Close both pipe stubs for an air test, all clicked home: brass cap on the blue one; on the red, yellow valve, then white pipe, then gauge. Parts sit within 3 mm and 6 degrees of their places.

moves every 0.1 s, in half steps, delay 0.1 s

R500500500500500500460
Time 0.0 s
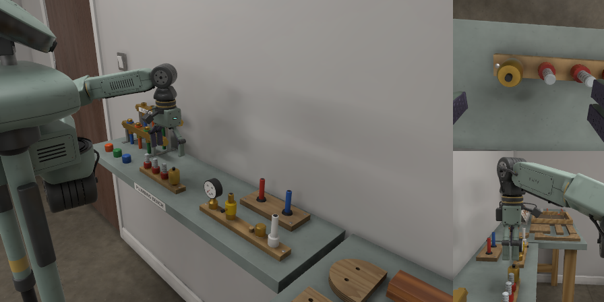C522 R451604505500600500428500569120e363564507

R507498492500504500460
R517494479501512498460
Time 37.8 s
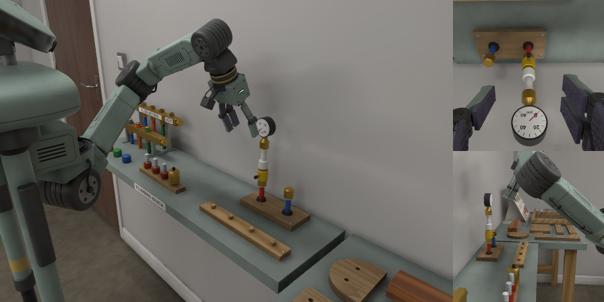C522 R508568458531590530433499574072e431546500

hold
hold
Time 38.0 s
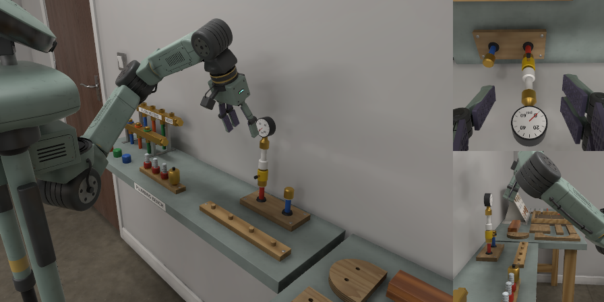C522 R509568458531590529433499574072e431546500

hold
hold
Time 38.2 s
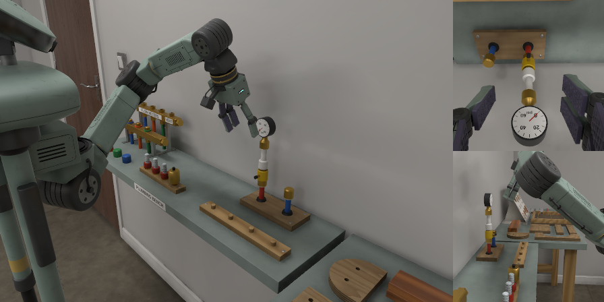C522 R509568458531591529433499574072e431546500

hold
hold
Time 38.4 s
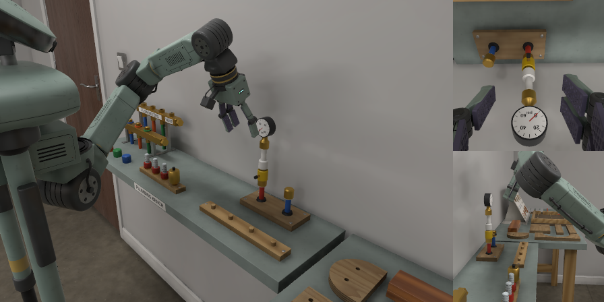C522 R509568458531591529433499574072e431546500

hold
hold
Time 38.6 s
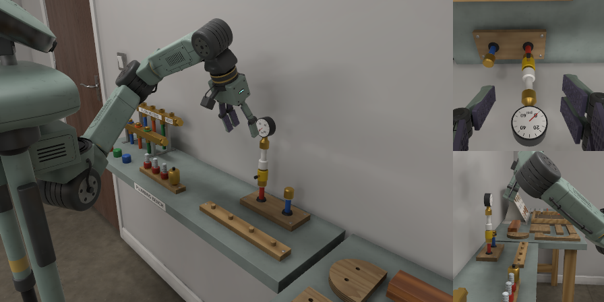C522 R509568458531591529433499574072e431546500

done
